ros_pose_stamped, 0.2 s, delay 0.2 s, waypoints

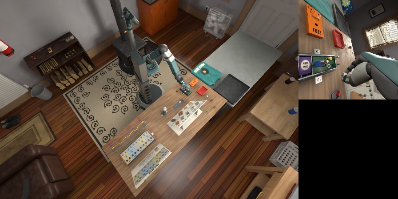R 257 -523 95, -21 -35 -91, 73 -68 9, 1, tips 15 37 124, 16 59 126, 6 46 63. Base. Camera -414 -1037 1551, 14 40 -90, 87 -48 -7
pose: {position: {x: 0.2572, y: -0.5231, z: 0.0955}, orientation: {x: 0.900, y: 0.382, z: -0.171, w: 0.121}}
gripper: {position: 0.0006}
thumb: {thumb_x: 0.0154, thumb_y: 0.0366, thumb_z: 0.1243}
index: {index_x: 0.0157, index_y: 0.0588, index_z: 0.1256}
middle: {middle_x: 0.0061, middle_y: 0.0456, middle_z: 0.0632}
base: {forward: 0.0000, left: 0.0000, turn_left: 0.000}

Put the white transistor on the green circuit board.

pose: {position: {x: 0.2925, y: -0.5076, z: 0.0946}, orientation: {x: 0.888, y: 0.412, z: -0.164, w: 0.120}}
gripper: {position: 0.0000}
thumb: {thumb_x: 0.0161, thumb_y: 0.0448, thumb_z: 0.1215}
index: {index_x: 0.0169, index_y: 0.0518, index_z: 0.1231}
middle: {middle_x: 0.0060, middle_y: 0.0456, middle_z: 0.0630}
base: {forward: -0.0001, left: 0.0000, turn_left: 0.000}
